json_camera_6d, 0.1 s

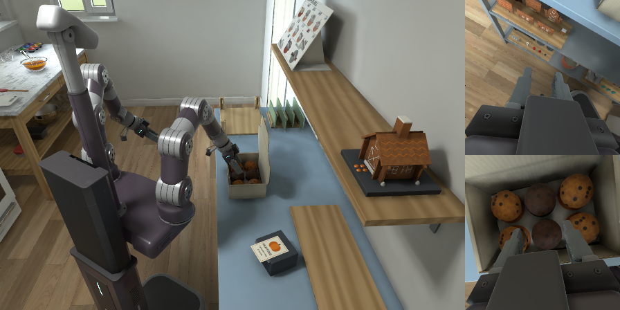R 29 53 1489, 48 69 54, 6 58 -81, 66. L -385 -89 1579, 60 44 66, 40 55 -73, 35. Base. Camera 997, 0 -82 -58
{"right": {"position": [0.029, 0.053, 1.489], "rotation": [0.875, -0.422, -0.237, 0.062, 0.584, -0.809], "gripper": 0.066}, "left": {"position": [-0.385, -0.089, 1.579], "rotation": [0.690, -0.709, -0.149, 0.404, 0.548, -0.733], "gripper": 0.035}, "base": [0.000, 0.000, 0.000]}

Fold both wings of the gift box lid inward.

{"right": {"position": [0.033, 0.029, 1.488], "rotation": [0.868, -0.458, -0.192, 0.151, 0.612, -0.776], "gripper": 0.065}, "left": {"position": [-0.362, -0.118, 1.592], "rotation": [0.676, -0.678, -0.290, 0.274, 0.596, -0.755], "gripper": 0.035}, "base": [0.000, 0.000, 0.000]}
